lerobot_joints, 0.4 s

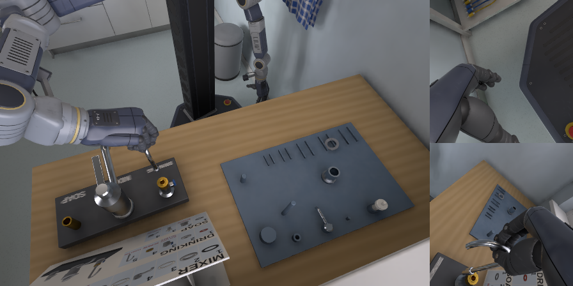R joints 79 88 -82 59 131 -98 -90, 431 -445 1061, 5 17 -98, 24 95 17, 0, tips 15 43 123, 23 50 125, 6 50 124, -10 43 56, -22 42 51. L joints -12 -19 14 37 23 -12 -24, 82 239 436, -49 0 -87, -87 0 49, 96, tips 15 12 123, 21 -106 124, 4 -106 125, -13 -107 122, -28 -104 102. Torso joints 605. Base. Camera 733 -467 1505, -42 28 -86, 57 82 0
{"right_j1.pos": 78.8, "right_j2.pos": 88.1, "right_j3.pos": -81.8, "right_j4.pos": 59.5, "right_j5.pos": 131.5, "right_j6.pos": -97.7, "right_j7.pos": -89.8, "right_grip.pos": 0, "right_thumb_x.pos": 15.0, "right_thumb_y.pos": 42.6, "right_thumb_z.pos": 122.7, "right_index_x.pos": 23.4, "right_index_y.pos": 50.3, "right_index_z.pos": 124.6, "right_middle_x.pos": 5.9, "right_middle_y.pos": 50.3, "right_middle_z.pos": 123.9, "right_ring_x.pos": -9.8, "right_ring_y.pos": 42.8, "right_ring_z.pos": 55.7, "right_little_x.pos": -21.9, "right_little_y.pos": 41.7, "right_little_z.pos": 50.8, "left_j1.pos": -11.8, "left_j2.pos": -18.7, "left_j3.pos": 14.4, "left_j4.pos": 37.3, "left_j5.pos": 23.3, "left_j6.pos": -12.2, "left_j7.pos": -24.2, "left_grip.pos": 100, "left_thumb_x.pos": 15.0, "left_thumb_y.pos": 12.0, "left_thumb_z.pos": 123.1, "left_index_x.pos": 21.1, "left_index_y.pos": -105.7, "left_index_z.pos": 124.2, "left_middle_x.pos": 4.0, "left_middle_y.pos": -106.2, "left_middle_z.pos": 125.3, "left_ring_x.pos": -12.6, "left_ring_y.pos": -106.9, "left_ring_z.pos": 121.5, "left_little_x.pos": -28.2, "left_little_y.pos": -104.4, "left_little_z.pos": 102.2, "t1.pos": 605.2, "forward.pos": 0.0, "left.pos": 0.0, "turn_left.pos": 0.0}

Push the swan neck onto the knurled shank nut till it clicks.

{"right_j1.pos": 78.5, "right_j2.pos": 88.6, "right_j3.pos": -81.2, "right_j4.pos": 59.2, "right_j5.pos": 131.7, "right_j6.pos": -98.2, "right_j7.pos": -89.3, "right_grip.pos": 0, "right_thumb_x.pos": 16.0, "right_thumb_y.pos": 43.5, "right_thumb_z.pos": 122.7, "right_index_x.pos": 23.5, "right_index_y.pos": 48.5, "right_index_z.pos": 124.2, "right_middle_x.pos": 5.9, "right_middle_y.pos": 50.3, "right_middle_z.pos": 124.9, "right_ring_x.pos": -9.8, "right_ring_y.pos": 42.8, "right_ring_z.pos": 57.7, "right_little_x.pos": -21.0, "right_little_y.pos": 40.7, "right_little_z.pos": 52.7, "left_j1.pos": -11.8, "left_j2.pos": -18.7, "left_j3.pos": 14.5, "left_j4.pos": 37.3, "left_j5.pos": 23.4, "left_j6.pos": -12.2, "left_j7.pos": -24.2, "left_grip.pos": 100, "left_thumb_x.pos": 15.0, "left_thumb_y.pos": 12.0, "left_thumb_z.pos": 123.1, "left_index_x.pos": 21.1, "left_index_y.pos": -105.7, "left_index_z.pos": 124.2, "left_middle_x.pos": 4.0, "left_middle_y.pos": -106.2, "left_middle_z.pos": 125.3, "left_ring_x.pos": -12.6, "left_ring_y.pos": -106.9, "left_ring_z.pos": 121.5, "left_little_x.pos": -28.2, "left_little_y.pos": -104.4, "left_little_z.pos": 102.2, "t1.pos": 605.2, "forward.pos": -0.1, "left.pos": -0.1, "turn_left.pos": 0.0}
